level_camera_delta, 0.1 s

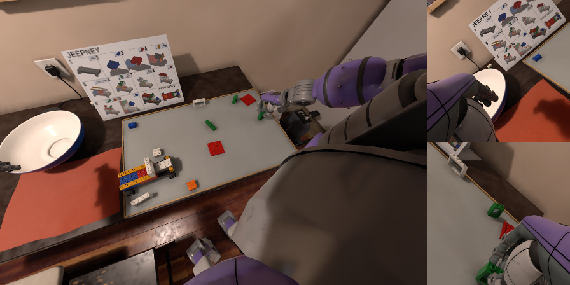R 235 525 454, 0 100 1, -51 0 86, 10, tips 15 34 124, 24 59 126, 6 59 126, -10 41 61. L -525 363 67, 0 100 0, 19 0 -98, 96, tips 15 12 123, 21 -106 124, 4 -106 125, -13 -107 122. Base. Head -41 61. Camera 585, 0 87 48, 100 0 0

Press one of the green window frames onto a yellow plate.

R500480500500500500490t502517494i498490497m500491496r500501497 L500500500 B500500500
